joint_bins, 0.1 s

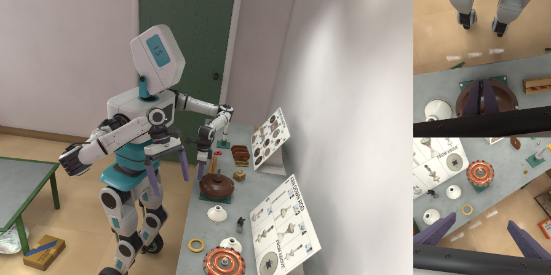R joints 113 71 -77 120 -88 106 -113, 425 -348 320, 39 -12 -91, -34 -94 -3, 128. L joints 82 24 -86 114 83 -94 -70, 363 52 86, 0 0 -100, -35 94 0, 8. Torso joints 394. Base. Camera 857 -1131 1024, -33 81 -48, 89 43 11

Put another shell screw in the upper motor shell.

128 128 128 128 128 128 128 255 127 128 127 128 126 129 128 0 128 128 128 128
